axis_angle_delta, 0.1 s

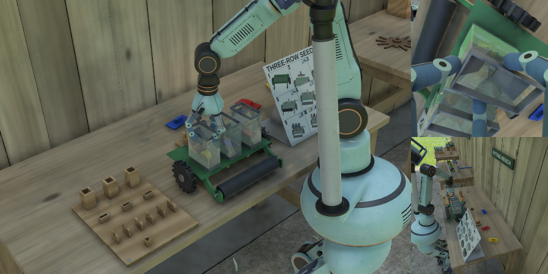R 315 187 188, 3 0 -100, 97 -26 3, 54, tips 0 -30 145, 32 19 146, -31 18 146. Base. Camera -474 1274 1054, 50 -67 -55, -82 -57 -4

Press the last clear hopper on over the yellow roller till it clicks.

position: 0.0 0.0 0.1; rotation: -0.31 0.93 -0.18 0.1; gripper: 6.4; thumb: 0.0 -1.0 0.0; index: 0.6 0.3 0.0; middle: -0.7 0.3 0.0
base: 0.0 0.0 0.0
